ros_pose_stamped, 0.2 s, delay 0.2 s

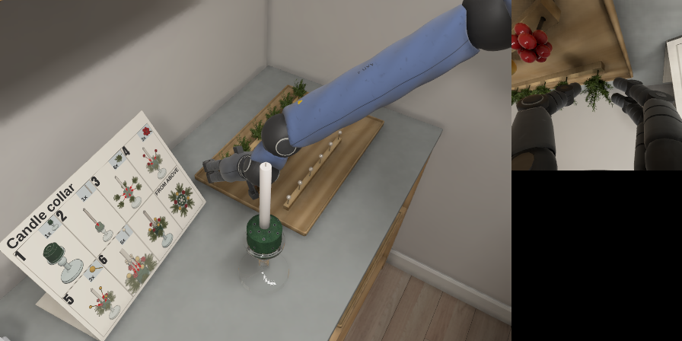R 934 -533 64, 63 -44 -64, 58 81 1, 54, tips 0 -39 177, 15 38 178, -15 38 178. Base. Camera 483 142 898, 32 -60 -73, -88 -47 0
pose: {position: {x: 0.9338, y: -0.5326, z: 0.0639}, orientation: {x: 0.280, y: 0.862, z: -0.124, w: 0.405}}
gripper: {position: 0.0540}
thumb: {thumb_x: 0.0000, thumb_y: -0.0388, thumb_z: 0.1766}
index: {index_x: 0.0152, index_y: 0.0376, index_z: 0.1783}
middle: {middle_x: -0.0152, middle_y: 0.0379, middle_z: 0.1779}
base: {forward: 0.0000, left: 0.0000, turn_left: 0.000}

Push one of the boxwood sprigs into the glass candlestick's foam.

pose: {position: {x: 0.9338, y: -0.5326, z: 0.0640}, orientation: {x: 0.280, y: 0.862, z: -0.124, w: 0.405}}
gripper: {position: 0.0418}
thumb: {thumb_x: 0.0000, thumb_y: -0.0309, thumb_z: 0.1766}
index: {index_x: 0.0152, index_y: 0.0349, index_z: 0.1783}
middle: {middle_x: -0.0152, middle_y: 0.0301, middle_z: 0.1779}
